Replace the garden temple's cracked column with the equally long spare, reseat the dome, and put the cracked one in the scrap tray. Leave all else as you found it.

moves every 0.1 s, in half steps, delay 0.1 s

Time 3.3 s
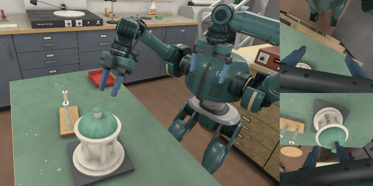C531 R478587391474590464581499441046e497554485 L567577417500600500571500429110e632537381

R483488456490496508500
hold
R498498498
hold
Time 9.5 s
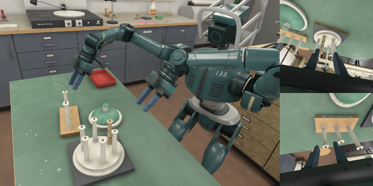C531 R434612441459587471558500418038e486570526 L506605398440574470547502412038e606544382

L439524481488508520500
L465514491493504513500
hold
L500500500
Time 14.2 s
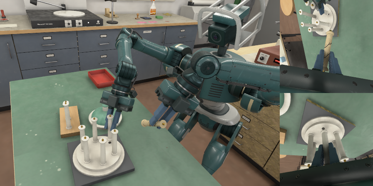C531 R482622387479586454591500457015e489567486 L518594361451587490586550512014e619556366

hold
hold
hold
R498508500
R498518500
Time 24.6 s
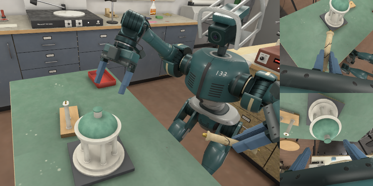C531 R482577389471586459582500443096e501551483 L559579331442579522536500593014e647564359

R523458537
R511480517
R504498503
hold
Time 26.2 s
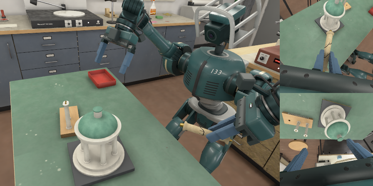C531 R477570411468587462576500435110e501546503 L544579339445579528544500590014e634564360

B492476430
B492474424
B491472420
B491471418
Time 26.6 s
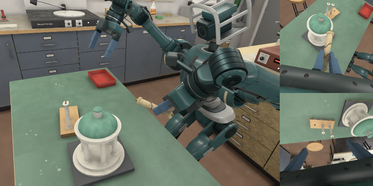C531 R462570447461587469562500422110e504546532 L513579364451579538561500579014e606564366

B490471418
B491473420
B491474423
B492475428
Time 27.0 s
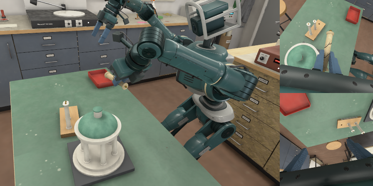C531 R454570493455587479542500409110e514546566 L484579400462579548578500563014e574564381

B493477436
B494480444
B495484453
B496488464
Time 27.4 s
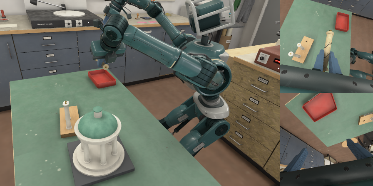C531 R455570531452587488524499403110e528546591 L467579434471579554588500547014e552564398

B498491474
B499495487
hold
hold
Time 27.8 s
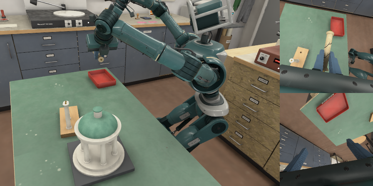C531 R458570547451587491516499401110e536546601 L462579450476579557592500539014e544564406

hold
hold
L499502504
L497516524
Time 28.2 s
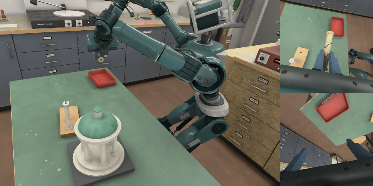C531 R458570547451587492516500401110e536546600 L462579449476579557592500540014e544564406

L493532552
L490546578
L489554592
L489560600
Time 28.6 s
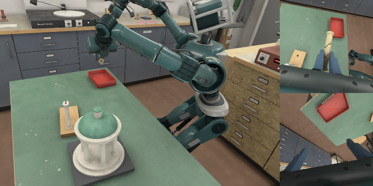C531 R458570547451587492516500401110e536546601 L461585458476579557592500540014e542565406

L489560602e472500525
L489560602e469498530
L489562602e464500537
L487564601e460502543
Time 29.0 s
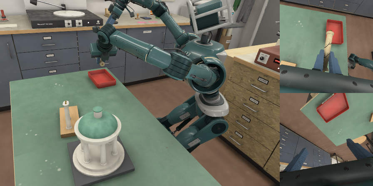C531 R458570547451587492516500401110e536546600 L459597479476579557592500539014e537566411

L487562601
L487560600
L487562600
L487562600
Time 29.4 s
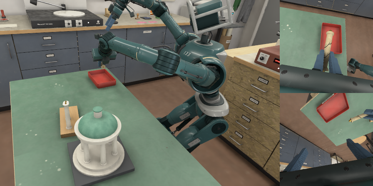C531 R458570547451587492516500401110e536546600 L456610500476579557592500539014e528567421

L488558598
L491550584
L492540566
L495522536
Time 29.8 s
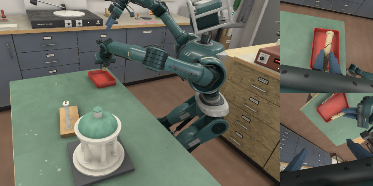C531 R458570547451587492516500401110e536546600 L454623520476579557592500539014e519570435

hold
hold
hold
hold
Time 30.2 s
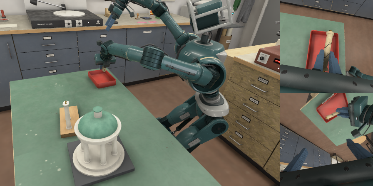C531 R458570547451587492516500401110e536546600 L454626525476578557592500539014e518571439

hold
hold
L498500498
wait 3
L500522500
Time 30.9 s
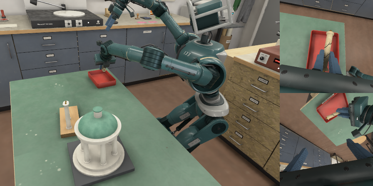C531 R458570547451587492516500401110e536546601 L454625525476578557592500539014e518572439

L498546502500502500500
L496566501e489528506
L496570501500504500500e488530508
L498558500e491526504
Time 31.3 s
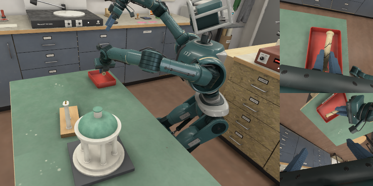C531 R458570547451587492516500401110e536546601 L453633525477579557592500538014e516575439

L498544500e494524501
L500528500
L500524502
hold
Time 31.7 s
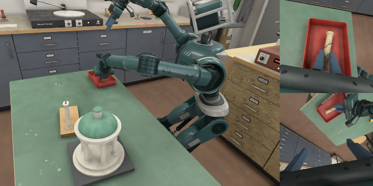C531 R458570547451587492516500401110e536546601 L453643525477578558593500537014e515580440

L500506500
hold
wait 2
L500502500
L500504500500500500511
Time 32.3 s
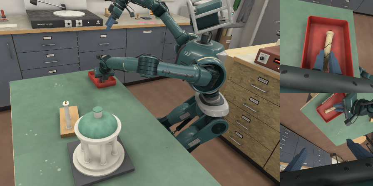C531 R458570547451587492516500401110e536546601 L453645525477579558593500537014e514581440

hold
hold
hold
L500496500
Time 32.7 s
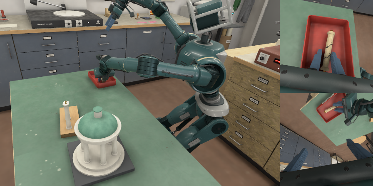C531 R458570547451587492516500401110e536546601 L453646525477579558593500537025e514581440

L503476496
L506450493
L515426489
L525412487500500500540
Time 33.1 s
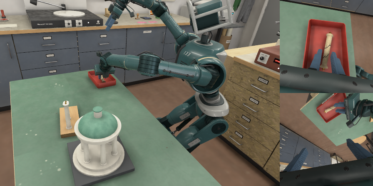C531 R458570547451587492516500401110e536546601 L454639524477578558593500537025e515579439

L541410482500500500540
L551418480500500500540
L551430482500500500540e538450467
L544444487500502500540e532460476
